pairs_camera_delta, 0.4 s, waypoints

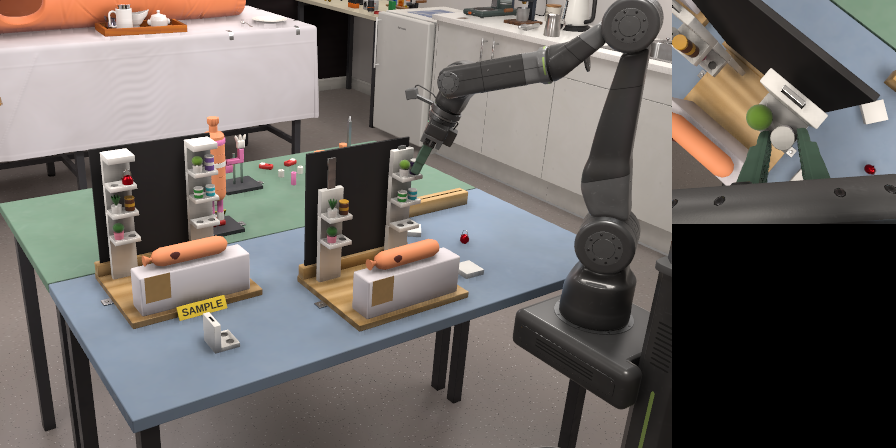R 187 -133 1768, -39 81 44, 21 -38 90, 26. Base. Camera 1607, 3 -92 -40

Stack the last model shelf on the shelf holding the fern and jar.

position x=+16 y=-19 z=-17 | base forward=+0 left=+0 turn_left=+0.0
